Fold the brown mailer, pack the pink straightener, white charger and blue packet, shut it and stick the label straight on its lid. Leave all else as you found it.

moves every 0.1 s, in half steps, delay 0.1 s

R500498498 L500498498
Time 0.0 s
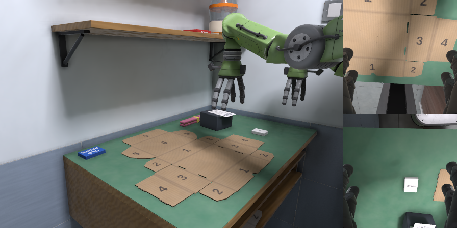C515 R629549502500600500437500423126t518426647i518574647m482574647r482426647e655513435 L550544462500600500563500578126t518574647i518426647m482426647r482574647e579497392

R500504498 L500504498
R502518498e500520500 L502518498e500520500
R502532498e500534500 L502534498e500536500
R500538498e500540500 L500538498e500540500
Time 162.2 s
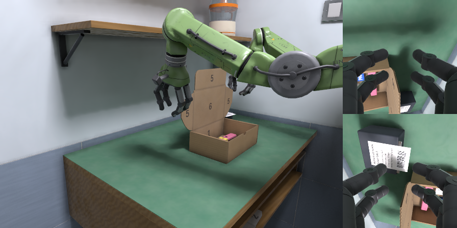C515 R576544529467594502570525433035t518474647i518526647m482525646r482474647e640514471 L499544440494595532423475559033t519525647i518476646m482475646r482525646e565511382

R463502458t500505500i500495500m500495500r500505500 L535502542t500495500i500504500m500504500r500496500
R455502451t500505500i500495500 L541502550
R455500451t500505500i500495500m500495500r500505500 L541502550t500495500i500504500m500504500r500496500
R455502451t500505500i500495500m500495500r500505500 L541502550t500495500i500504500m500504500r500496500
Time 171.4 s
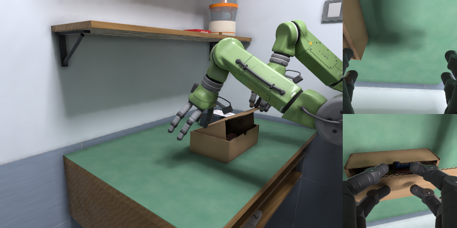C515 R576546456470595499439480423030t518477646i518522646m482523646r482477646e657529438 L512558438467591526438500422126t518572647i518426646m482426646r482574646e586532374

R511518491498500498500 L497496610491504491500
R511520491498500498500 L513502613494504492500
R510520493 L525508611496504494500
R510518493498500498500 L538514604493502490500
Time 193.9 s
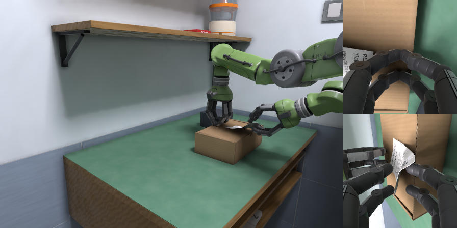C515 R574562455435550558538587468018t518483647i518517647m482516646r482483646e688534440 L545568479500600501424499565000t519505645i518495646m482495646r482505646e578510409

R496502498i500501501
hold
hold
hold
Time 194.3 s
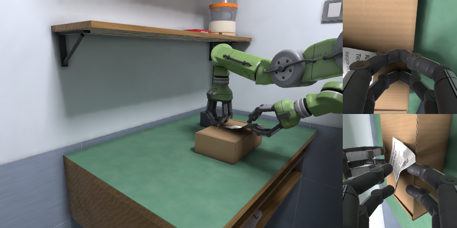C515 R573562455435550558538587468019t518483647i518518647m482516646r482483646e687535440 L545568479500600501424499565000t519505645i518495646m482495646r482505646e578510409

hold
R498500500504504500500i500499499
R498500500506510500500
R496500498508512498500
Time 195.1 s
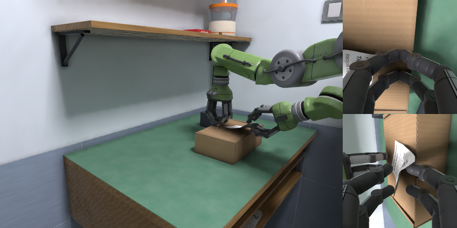C515 R573562455444545570535589470018t518483647i518517646m482516646r482483646e679536439 L545568479500600501424499565000t519505645i518495646m482495646r482504646e578510409

R496500500508512500500
hold
Ri500501500
hold
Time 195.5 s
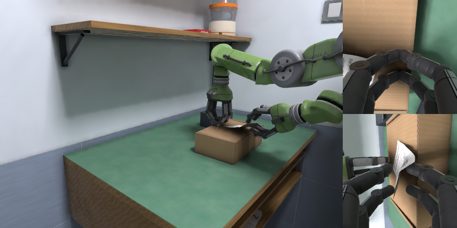C515 R572562455448543574533590472018t518483647i518517646m482516646r482483646e676537438 L545568479500600501424499565000t519505645i518495646m482495646r482504646e578510409

hold
hold
R500498498t500505500m500496500r500505500
R500496498
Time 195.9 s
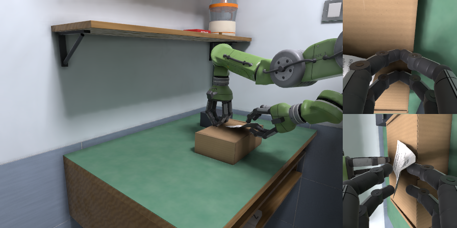C515 R573562455448543574533590472018t518484647i518518647m482516646r482484646e676537438 L545568479500600501424499565000t519505645i518495646m482495646r482504646e578510409

Rt500505500m500495500
Rt500505500m500495500r500505500
Rt500505500m500495500r500505500
Rt500505500m500495500r500505500
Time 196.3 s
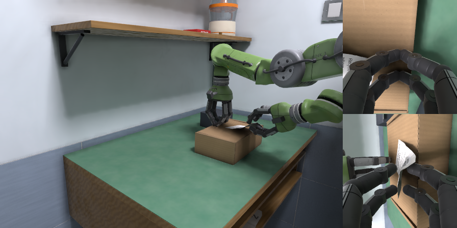C515 R573561455448543574533590472012t518490647i518518647m482511647r482489647e676537438 L545568479500600501424499565000t519505645i518495646m482495646r482505646e578510409

Rt500505500m500495500r500505500
Rm500495500r500505500
Rt500502499i500495499m500496498r500504498
R498498500t500502498i500493498m500495497r500505497
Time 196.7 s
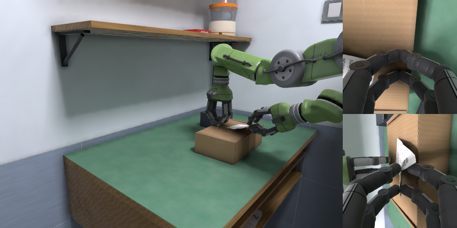C515 R573561455448543574533590472007t518495647i518518647m482507647r482493647e676537438 L545568479500600501424499565000t519505645i518495646m482495646r482505646e578510409

R498488502504500506500
R496476502511500511500
R496470502513500513500i500499500m500496498r500504498
R496470502511500513500m500497498
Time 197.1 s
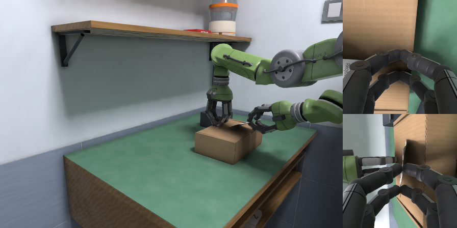C515 R572558455446536576529593476000t518496645i518512645m482507646r482493646e677537438 L545568479500600501424499565000t519505645i518495646m482495646r482505646e578510409

R496482502507500510500
hold
Rr500503499
hold
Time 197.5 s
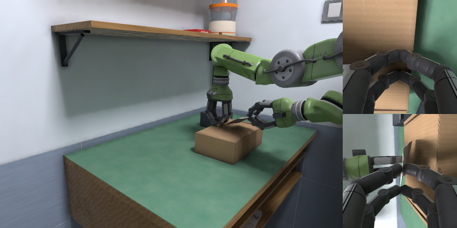C515 R572554456444530577523595480000t518496645i518512645m482507646r482494646e677537438 L545568479500600501424499565000t519505645i518495646m482495646r482504646e578510409

L500520492
L500512494
L500502496
L498488498500500500500
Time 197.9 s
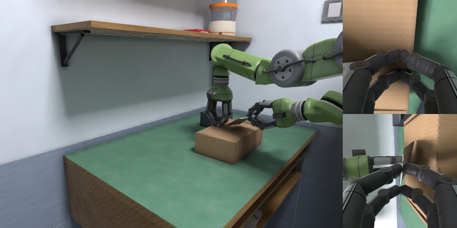C515 R572554456444530577523595480000t518496645i518512645m482507646r482494646e677537438 L545568479500600501424499565000t519505646i518495646m482495646r482505646e578510409

L496474496
R496496504500492502500 L491462483r500476487
R491496513500484506500 L482462467
R493498510 L484478471
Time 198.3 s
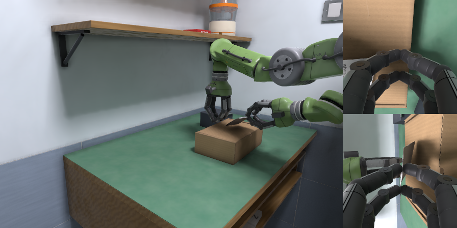C515 R570554457441530575523595480000t518496645i518512645m482507646r482494646e678537439 L543562477500600501424499564000t519506646i518496646m482495647r482505646e578509408

R498498502500494502500
hold
Lt500486493i500522488m500523487r500478487
Lt500494497i500512495m500513494r500488494
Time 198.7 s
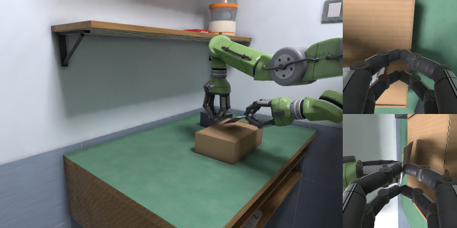C515 R570554458437529572523596481000t518496645i518512645m482507646r482494646e681536439 L542561475500600501424499565000t519506646i518496646m482495647r482505646e578509406

L502498496t500499499i500504499m500505498r500496498
R498498502500494502500 L486496473t500500499
R493496510498486506500 L466496442i500504498m500504498
R487494517498482508500 L453498421m500504497r500495497
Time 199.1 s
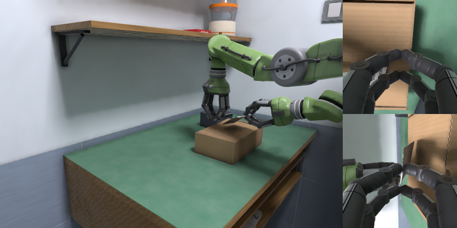C515 R569554459435528570522596482000t518496645i518512645m482507646r482494646e682536439 L540560471500600501424499564000t519508646i518495647m482494647r482506647e577509405

R487496517498480506500 L447498413
R485496517498480506500m500496499 L445498413498500500500
R485496519500480508500i500499499m500495498r500504498 L445500415r500496498
R489496513500486506500t500501500i500498499m500494498r500505498 L460500440
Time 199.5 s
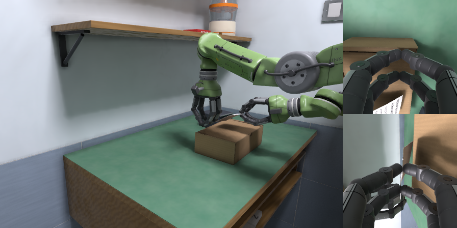C515 R565553462424526560520597483000t518496645i518512645m482507646r482494646e688535438 L528560453500600501424499564000t519508646i518495646m482493646r482506646e576511395

R498498504500492504500t500502499i500497499r500506497 L484500473
Rt500501500i500499500m500496498r500504498
R502500500500500500500i500501500 Li500503498
Ri500501500 Lm500504498r500496498
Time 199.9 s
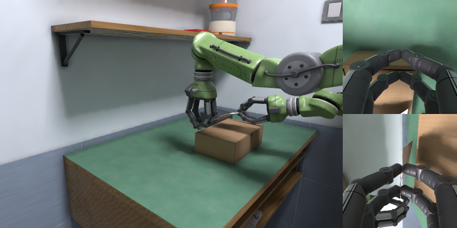C515 R564553464420524556518597485000t518497645i518512645m482507646r482494646e691535437 L524560448500600501424500565000t519508646i518495646m482493646r482506646e575512391

Ri500499500
Rt500499500i500501500m500497499r500503499
Ri500499500
R502498498i500500499
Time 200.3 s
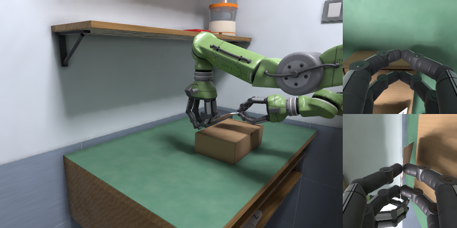C515 R564553464421524556519597484000t518496645i518513645m482507646r482494646e690535437 L524560448500600500424500564000t519508646i518495646m482493646r482506646e575512391

R504498498
R504498498i500501500
Ri500500501 Lr500497499
hold
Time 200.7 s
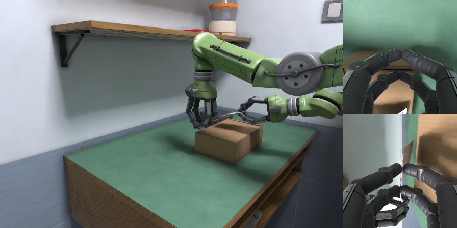C515 R565552463421524556519597485001t518496645i518513644m482507646r482494646e691535437 L524560448500600500424500564000t519508646i518495646m482493646r482506646e575512391

hold
R502510498502500498500i500499500m500496499 L507500512t500498499i500503499m500503498
R502522496502500494500 L514500527t500502500i500498500m500499500r500502500
R502528496499500490500 L516500533t500506500i500492500m500492500r500509500
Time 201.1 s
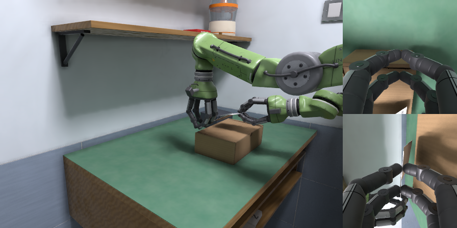C515 R565554463421525556520597485000t518496645i518512645m482507646r482494646e691535437 L525560450500600500424500564000t519508646i518495646m482493646r482506646e575512391

R504526498495498486500 L514500533t500508501i500488501m500489501r500512501
R506520498491498483500 L514500533i500490501r500510501
R506516496489500481500 L514500529500498500500i500495501m500495501r500505501
R506514494487500481500 L511498517m500499500r500501500
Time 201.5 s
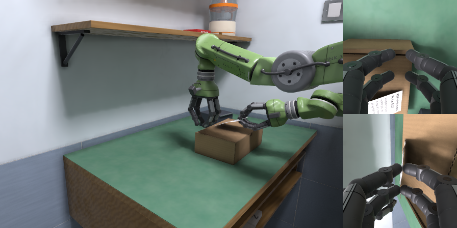C515 R565559463424536554530593481000t518496645i518512645m482507646r482493646e690535436 L528561457500600500423500564015t519516647i518485647m482483647r482517647e574511396

R504514494487500483500 L504498506t500499500m500501500r500499500
R504508496491500491500
Li500501500r500498500
Lm500501500
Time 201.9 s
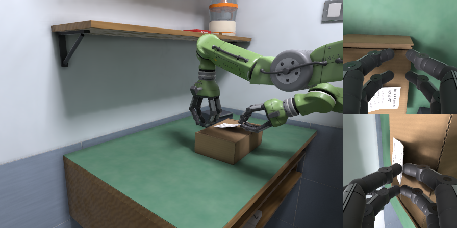C515 R566562462428547551539588474000t518496645i518512645m482507646r482493646e688534436 L529561459500600500423500564015t519515647i518484647m482484647r482517647e574510398

Lm500501500
hold
Lt500499500m500501500r500499500
Lm500501500
L502498498
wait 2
R502500500500498500500 L515502515
R504500500500496500500 L530504530
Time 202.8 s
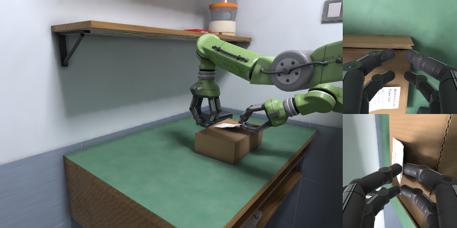C515 R566562462428547551539588474000t518496645i518512645m482507646r482493646e688534436 L529561459500600500423500564013t519514647i518485647m482485647r482515647e575510398

R506500502500494500500 L536506538
R508498502500494500500 L534506536
R506498502500494500500 L521502523
R504500502
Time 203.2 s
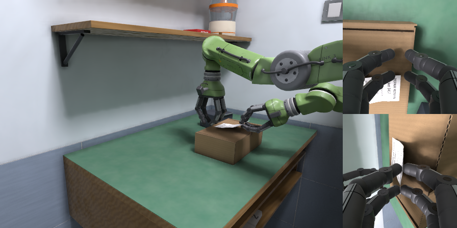C515 R567562462426547548540588475000t518496645i518512645m482507646r482493646e690533435 L535562466500600500423500564013t519514647i518485647m482485647r482515647e576511401

R504500500500498500500
hold
hold
hold
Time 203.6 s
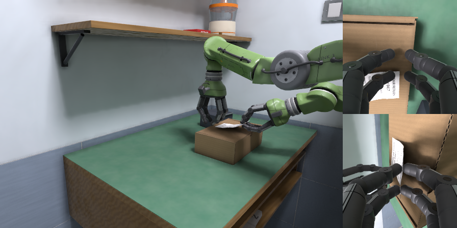C515 R568562463425547547541588476000t518496645i518512645m482507646r482493646e691533435 L536562467500600500423500564013t519514647i518485647m482485647r482515647e576510402

L521502523
L539504546
L545506553
L541510546
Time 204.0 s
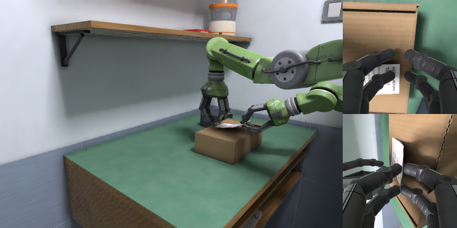C515 R567562463425547547540588476000t518496645i518512645m482507646r482493646e691533435 L540563472500600500423500564013t519514647i518485647m482485647r482515647e577510405

L530514532
L517518519
L508520507
L504516502
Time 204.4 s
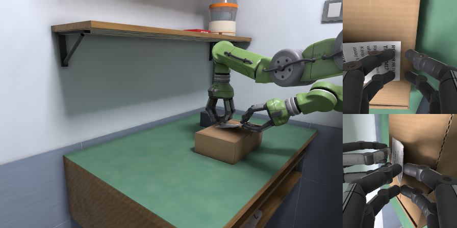C515 R568562463425547547540588476000t518496645i518512645m482507646r482493646e691533435 L547566480500600500423500564013t519514647i518485647m482485647r482515647e579510410

L502514498
L502518496
Li500501500
L502518496t500501500
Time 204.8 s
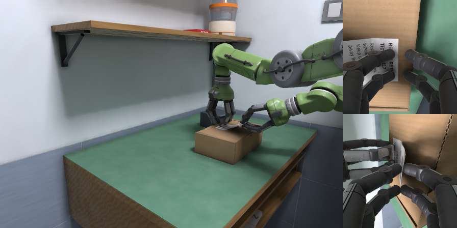C515 R568562463425547547540588476000t518496645i518512645m482507646r482494646e691533435 L547568480499600501423499564013t519514646i518485646m482485646r482514646e579510410

hold
Li500500501
Lt500502501r500502501
hold
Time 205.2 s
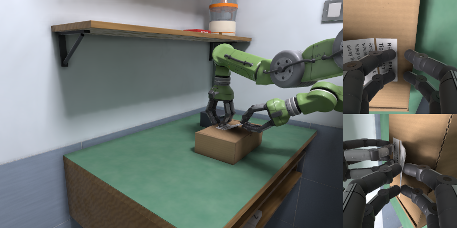C515 R568562463425547547540588476000t518496645i518512645m482507646r482494646e691533435 L547568480499600501423499564011t519513646i518487646m482486646r482513646e579511410

Ri500501500 Li500499501m500499501
R500498500t500497500i500502500m500500499r500500499 Li500498501
R500496500t500492501i500503501m500505500r500494500 Lt499503502
Rt500488501i500504501m500509500r500490501 Li500498502r500503502
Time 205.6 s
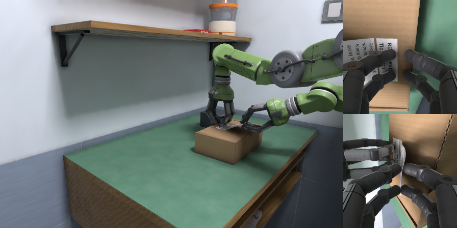C515 R567562463425547547540588476003t518494645i518513645m482508646r482493646e691533435 L547568480499600501423499564011t519513646i518487646m482486646r482513646e579511410

Rm500509500r500490501 Lm500498502
Rm500507500 Li500497502
Rm500505499
Lr500504501
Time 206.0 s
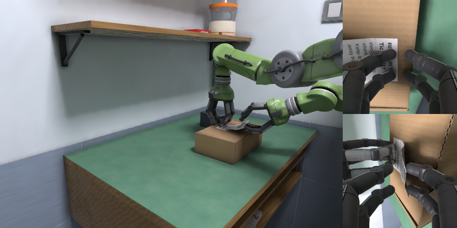C515 R568562463425547547540588476017t518483646i518517646m482518647r482483646e691533435 L547568480499600501423499564011t518514647i518487647m482486647r482513647e579511410

Lt500504501
Rm500499500 Li500496501
Lm500497501
R502500498 Lt500504502i500495502
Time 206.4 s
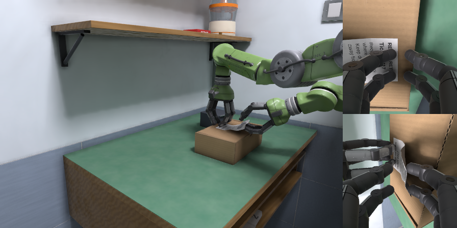C515 R568562463425547547540588476018t518483646i518517646m482519646r482483646e691533435 L547568480499600501423499564011t518514646i518487646m482487646r482514646e579511410

R502500498m500498500
R504500496 Li500495502r500504502
R506498494m500498500 Li500495502m500496502
R506498494m500497499
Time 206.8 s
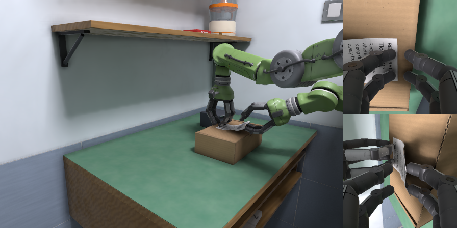C515 R568562462425547547540588476018t518483646i518517646m482519647r482483646e692533435 L547568480499600501423499564011t518513646i518486646m482486646r482514646e579511410

R508498494 Lt500505502i500495502
R509498491
R509498491 Lt500506502i500494502r500505502
hold
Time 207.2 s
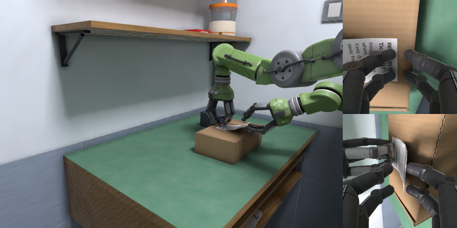C515 R570562461425547547540588476018t518483646i518517646m482516646r482483646e693532436 L547568480499600501423499564011t518514647i518486647m482486647r482514647e579511410

Rm500501500
hold
Lt500506502
Lm500495502
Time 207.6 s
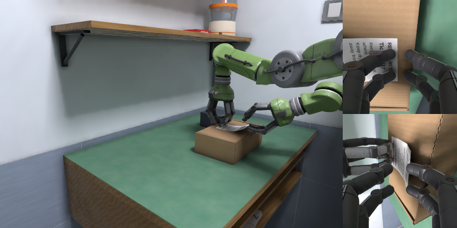C515 R570562461425547547540588476018t518483646i518517646m482517646r482483646e693532436 L547568480499600501423499564012t518514647i518486647m482486647r482514647e579511410

hold
Lm500495502
R498502502 Lm500495502
Lm500495502
Lm500494501
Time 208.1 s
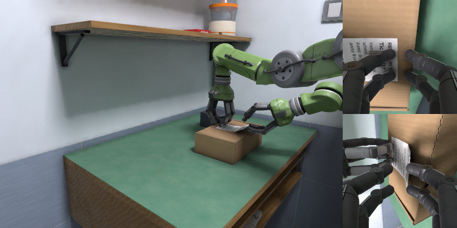C515 R570562461425547547540588476017t518483646i518516646m482517646r482483646e693532435 L547568480499600501423499564012t518514647i518486647m482486647r482514647e579511410

R498500500 Lt500507501
Ri500501501 Li500494501
R500500498 Lt500507502
R504500496 Lt500505502i500494502
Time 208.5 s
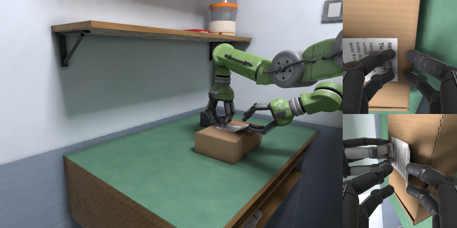C515 R570562461425547547540588476018t518483646i518517647m482517646r482483646e693532436 L547568480499600501423499564016t518516646i518485646m482484646r482514646e579511410

R506500496 Lt500499500i500503499m500502499r500498499
R508500496 Lt500495498i500510497m500509497r500492497
R510500493 Lt500491497i500515495m500514495r500487495
R511500489 Lt500491497i500514495m500513495r500487495
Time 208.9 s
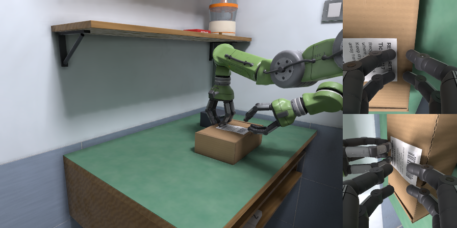C515 R571562460425547547540588476018t518483646i518517647m482517646r482483646e695532436 L546568481499600501423498564006t518514645i518492644m482491644r482508644e579511410

R513500485 Lt500492498
R519500483 Lt500504503i500489504m500492503r500509503
R525500478 Lt500505503
R527500476 Lt500506504m500493503
